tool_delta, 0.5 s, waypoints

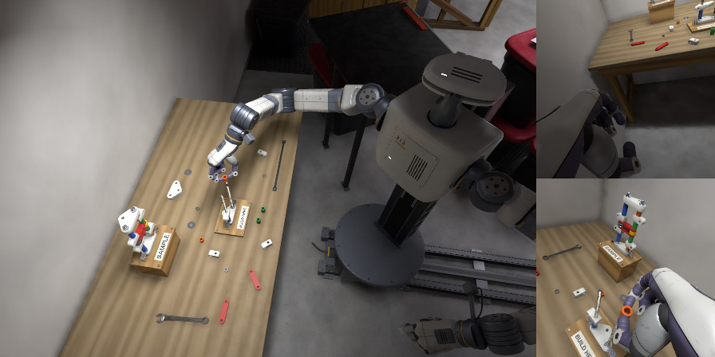R -181 945 632, 8 92 -37, -94 -6 -34, 5, tips 18 32 107, 18 59 108, 7 45 63, -10 43 56, -22 42 51. L 357 1018 194, -11 94 33, 97 3 23, 16, tips 18 -26 107, 17 -68 108, 6 -44 74, -10 -40 66, -21 -39 59. Base. Camera 1157, -3 83 56, 100 4 0

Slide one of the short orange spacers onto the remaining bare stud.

R499500508500500500495t500506496i501492496m500500500r500500500l500500500 L500500500500500500499t500500500i501500500m500500499r500500500l500500500 B500500500
